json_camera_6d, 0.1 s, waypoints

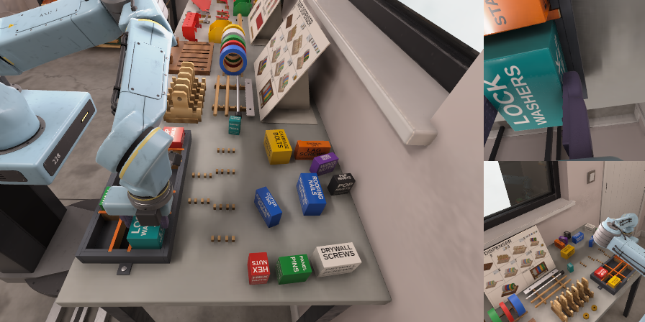R -155 117 482, -6 69 72, 100 2 6, 54. Base. Camera 510, 6 -69 -73
{"arm": {"position": [-0.155, 0.117, 0.482], "rotation": [-0.022, -0.726, 0.687, 0.998, 0.024, 0.057], "gripper": 0.054}, "base": [0.000, 0.000, 0.000]}

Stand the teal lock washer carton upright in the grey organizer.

{"arm": {"position": [-0.155, 0.124, 0.489], "rotation": [-0.021, -0.726, 0.687, 0.998, 0.026, 0.058], "gripper": 0.040}, "base": [0.000, 0.000, 0.000]}
